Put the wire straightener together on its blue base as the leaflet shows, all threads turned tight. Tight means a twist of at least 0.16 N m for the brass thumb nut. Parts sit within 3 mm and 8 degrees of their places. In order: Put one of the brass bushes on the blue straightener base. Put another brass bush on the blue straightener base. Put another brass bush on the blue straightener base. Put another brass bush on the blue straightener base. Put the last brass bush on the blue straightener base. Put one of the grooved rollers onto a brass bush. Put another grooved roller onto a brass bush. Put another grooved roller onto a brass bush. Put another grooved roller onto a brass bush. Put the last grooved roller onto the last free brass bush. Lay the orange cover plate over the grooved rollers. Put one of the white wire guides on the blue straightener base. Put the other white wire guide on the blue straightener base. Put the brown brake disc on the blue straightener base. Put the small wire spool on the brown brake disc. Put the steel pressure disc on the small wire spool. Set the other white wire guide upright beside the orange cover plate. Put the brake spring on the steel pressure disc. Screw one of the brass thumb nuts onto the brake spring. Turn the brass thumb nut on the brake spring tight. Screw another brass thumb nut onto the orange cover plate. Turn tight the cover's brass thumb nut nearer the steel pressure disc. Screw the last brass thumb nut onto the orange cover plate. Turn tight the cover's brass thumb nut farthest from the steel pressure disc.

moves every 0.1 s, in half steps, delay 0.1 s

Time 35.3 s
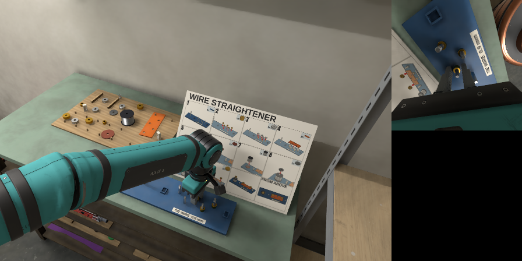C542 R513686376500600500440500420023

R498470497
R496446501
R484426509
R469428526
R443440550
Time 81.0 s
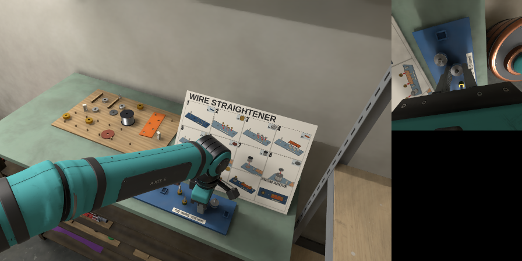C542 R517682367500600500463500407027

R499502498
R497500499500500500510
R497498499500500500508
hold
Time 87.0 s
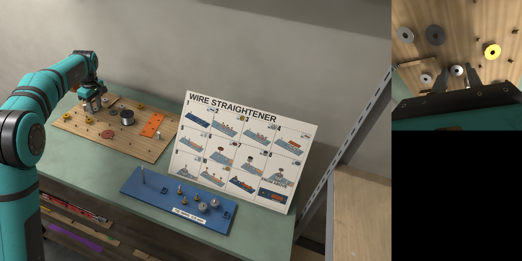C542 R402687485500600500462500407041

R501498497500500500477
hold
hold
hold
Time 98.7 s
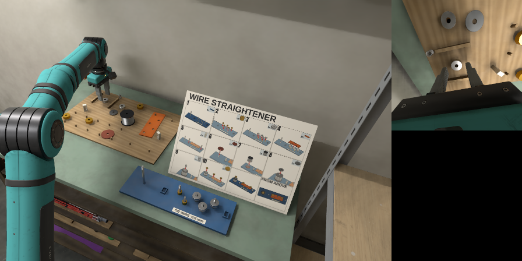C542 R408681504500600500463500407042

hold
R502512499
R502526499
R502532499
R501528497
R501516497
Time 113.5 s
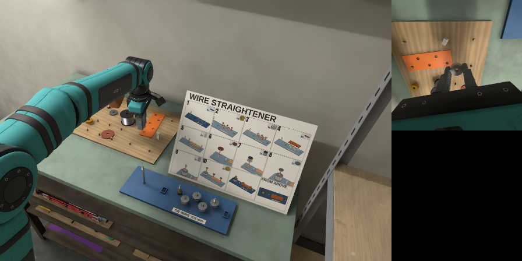C542 R461670442499600500480500402027

R581490366500524500500
R580490366498524500500
R580490365498524499500
R580490365497524499500
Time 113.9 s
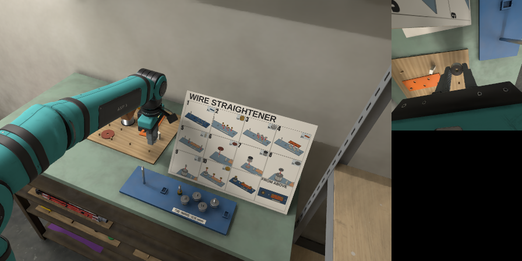C542 R474669422499600501468500405027

R581490365499524498500
R581492367499522498500
R578496368499520498500
R576502374499518498500
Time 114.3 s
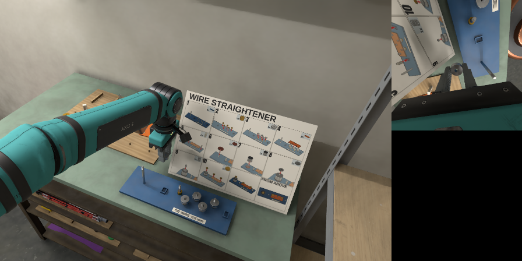C542 R486668402500600500457500410027

R565512389499514498500
R555520408499512498500
R538526436
R524528458
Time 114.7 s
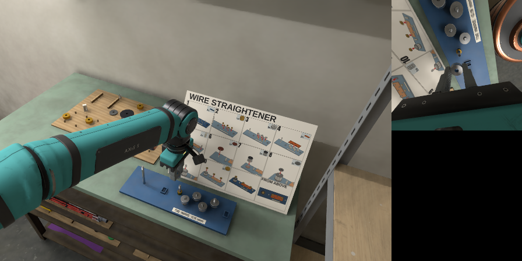C542 R496670385500600500450500414027

hold
R503510489500502500500
R500502496
hold
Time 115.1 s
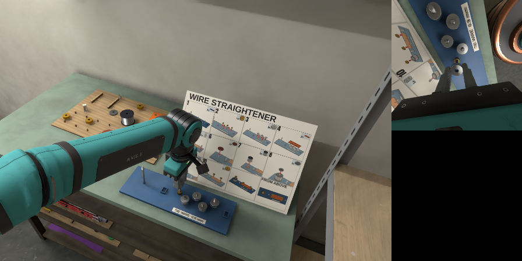C542 R499673382500600500449500414027

R499498498500500500500
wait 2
R499498498
R499502498
R499506498
R499510498
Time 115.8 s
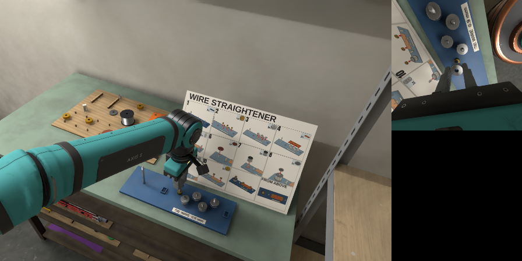C542 R499674382500600500448500414027

R499510498
R499512498
R497512499
R499514498
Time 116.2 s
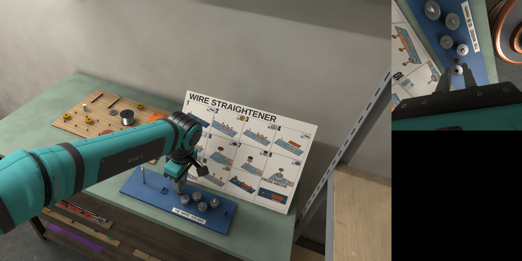C542 R499676382500600500448500414027

R499514498
R499514498
R499514498
R499512498
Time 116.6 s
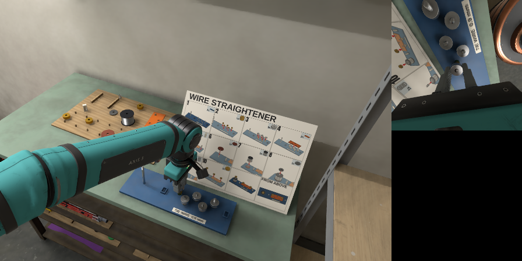C542 R499678382500600500448500414027

R499512498
R499518498
R499498498
hold
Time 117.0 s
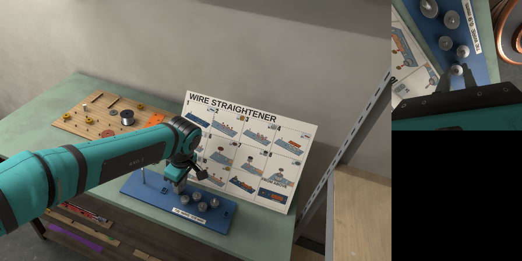C542 R499680382500600500448500414027

hold
hold
hold
hold
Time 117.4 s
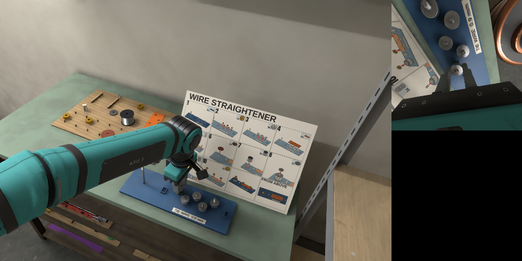C542 R499679382500600500448500414027

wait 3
R499500498
R499506498
R499510498
R499512498
R499512498
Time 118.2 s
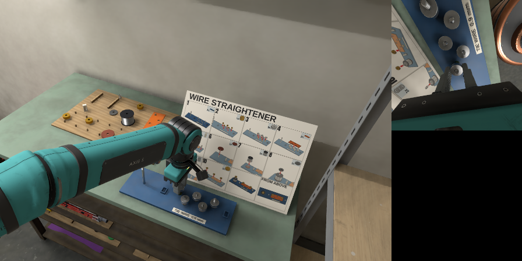C542 R499680382500600500448500414027

R499512498
R499510498
R499508498
hold
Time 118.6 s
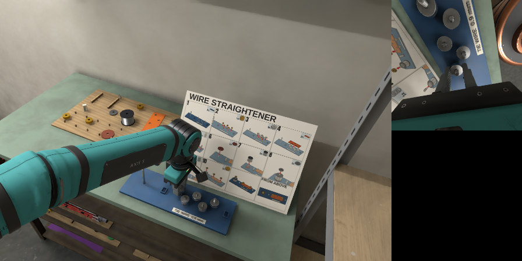C542 R499682382500600500448500414027

R499502498500500500510
R499500498500500500508
hold
hold
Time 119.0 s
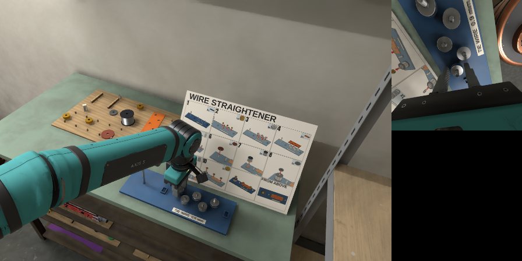C542 R499683382500600500448500414035

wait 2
R497472499
R497446502
R484422516500506500500
R468416533500514500505
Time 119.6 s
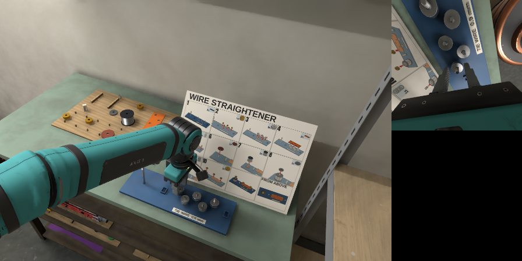C542 R499679382500600500448500414035

R444428562500526500500
R426446585500536500515
R414468597500544500500
R410484603500548500509
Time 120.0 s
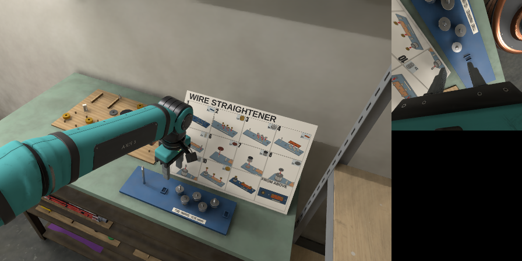C542 R491668391500600500437500422050

R411494602500550500500
R414500601503550500510
R419502599503550500500
R425504599503552500500
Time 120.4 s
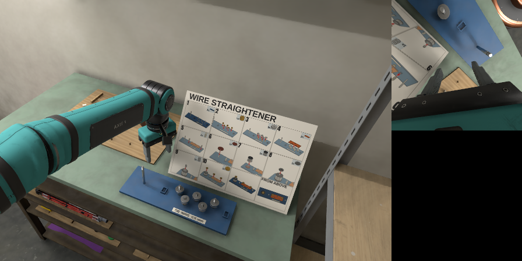C542 R478667407500600499419500441068

R428506598502552501500
R434506600502552501500
R440506602502552501500
R446504605502550501500
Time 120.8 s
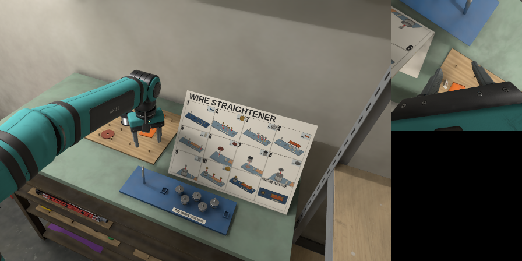C542 R468669422500600500406500465068

R454504611500550500500
R465506617500550500500
R487506624500552500500
R505508627502550500500
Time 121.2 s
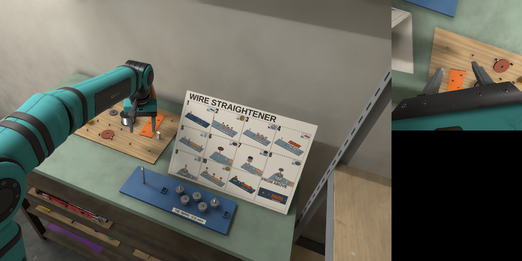C542 R461670440500600499400500491068

R523514627502548500500
R532526622502544500500
R530540602502538500500
R525550575502530500500
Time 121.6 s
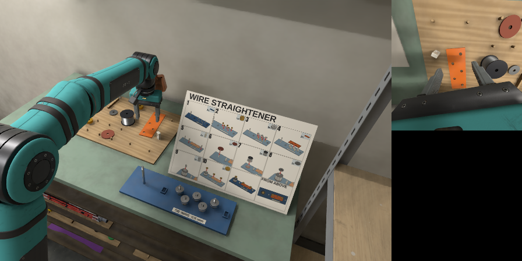C542 R464672459500600500401500517068

R515548546502520500500
R507538523500512500500
R503524510
hold
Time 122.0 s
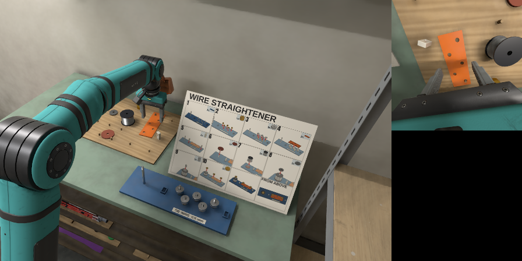C542 R467680467500600500404500528068

R498504501
hold
hold
hold
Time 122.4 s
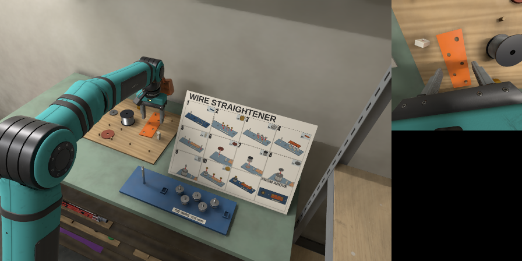C542 R467681467500600500404500528068

R499514498
R499528498
R498536499
R498532499
hold
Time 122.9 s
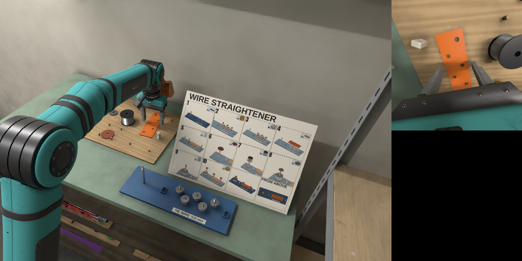C542 R467684467500600500404500528068

hold
hold
hold
R499498498502500499478
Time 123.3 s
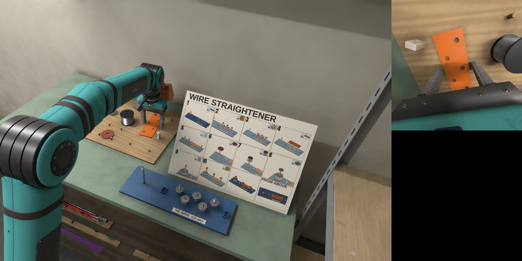C542 R467687467500600500404500528068

hold
hold
hold
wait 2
R498470499500500500500
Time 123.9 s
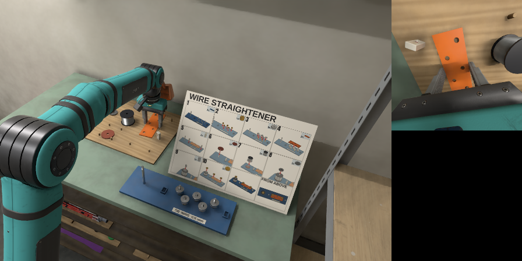C542 R467687467500600500404500528056

R497440497500502500500
R491400484500510500500
R487376469500522500500
R474374441500532500500
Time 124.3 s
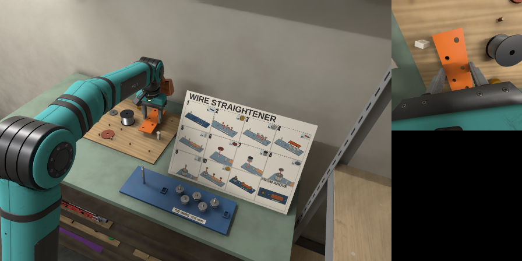C542 R466679466500600500405500531056

R462386414500540500500
R453416390500544500500
R448442372500548500500
R455464363500552500500
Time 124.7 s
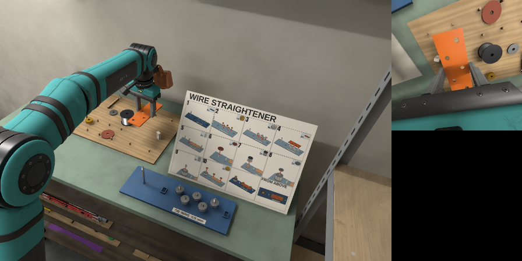C542 R461662454500600501413500549056

R465478359498552501500
R487484362497554500500
R510488365497554500500
R534488371499554499500
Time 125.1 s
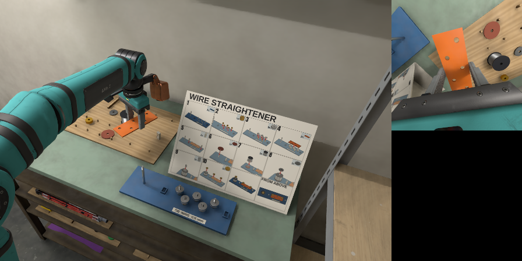C542 R457659433500600500430500572056

R552488377500552500500
R564488385500552500500
R575488392500552500500
R584488399498554499500
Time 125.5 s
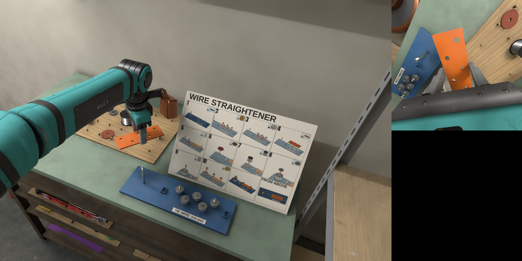C542 R464658415499600501453499588056

R592488403498554499500
R598488408498554499500
R603488409499554497500
R609490409499554498500
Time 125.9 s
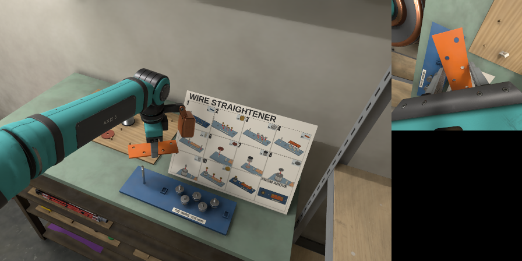C542 R478656400499600500480499598056

R611490405498552498500
R616498405498552498500
R616512405498550498500
R610538411500548498500
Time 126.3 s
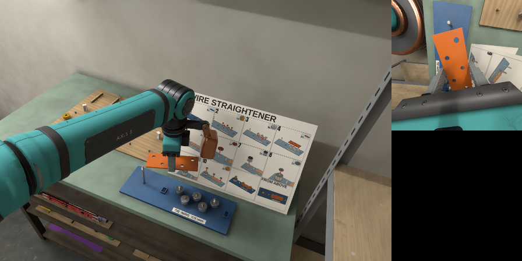C542 R495656386499600500508500600056

R598560421500544498500
R572578438500536498500
R549580457498530499500
R526570476498520499500
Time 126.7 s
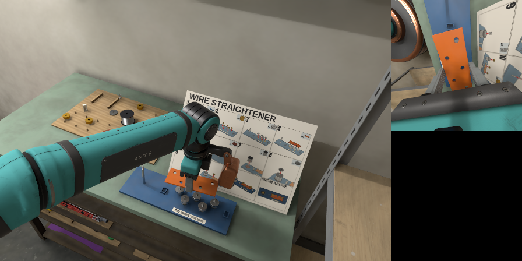C542 R509665375500600501530500595056

R513554487500512500500
R504534494500506500500
hold
hold
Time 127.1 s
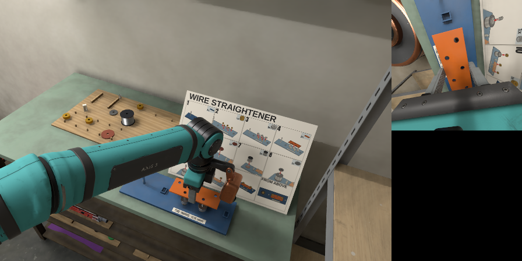C542 R511673373500600500537500593056

hold
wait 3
R499500498
R499502498
R499506498
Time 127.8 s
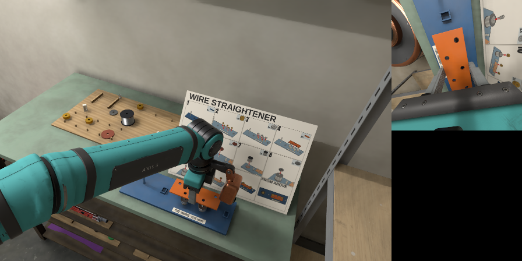C542 R512674373500600500537500593056

R497508499
R497510499
R497512499
R499512498
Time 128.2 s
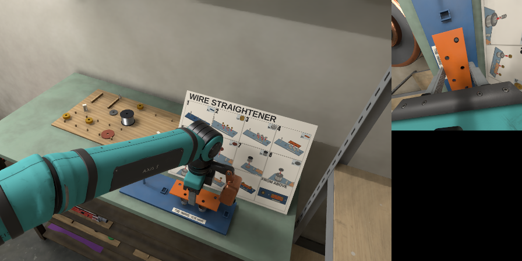C542 R512676373500600500537500593056

R499512498
R499510498
R497510499
R497510499
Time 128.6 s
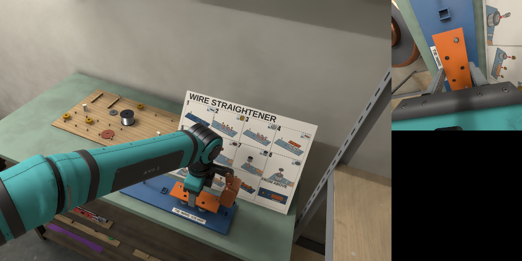C542 R512678373500600500537500593056

R497510499
R499508498
hold
hold
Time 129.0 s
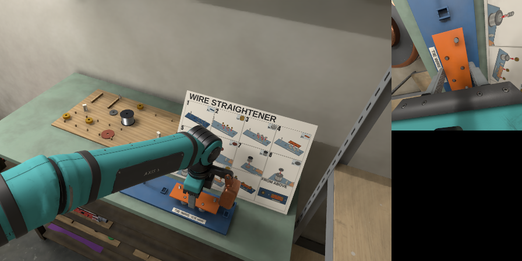C542 R512680373500600500537500593056

R497500499500500500510
R497498499500500500507
hold
hold
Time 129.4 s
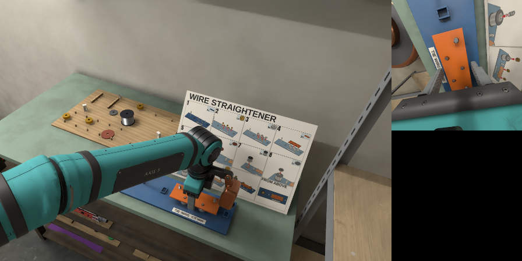C542 R512680373500600500537500593062

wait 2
R499470498
R497440499502496499500
R496400501502488499500
R496372506502480499494
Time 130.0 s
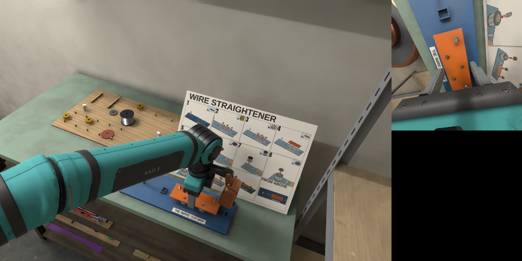C542 R512677373500600500537500593063

R493356515500472500500
R492350524500466500488
R487350540500462500500
R481358555500458500492
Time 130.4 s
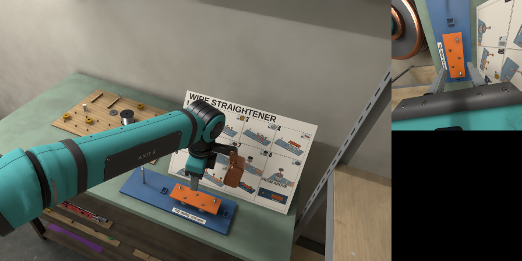C542 R511657375500600500525500597049

R475372579500456500500
R471394600500454500493
R465424620500452500500
R460450635500452500496
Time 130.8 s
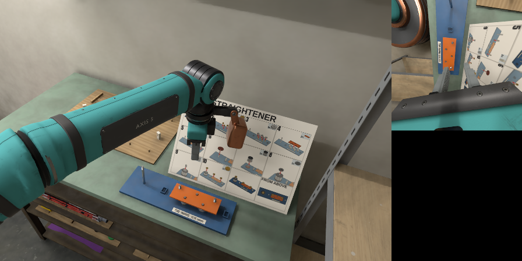C542 R508637385500600500503500600034

R456474643500450500500
R452486646500450502500
R446494647502452502500
R440498644501454502500
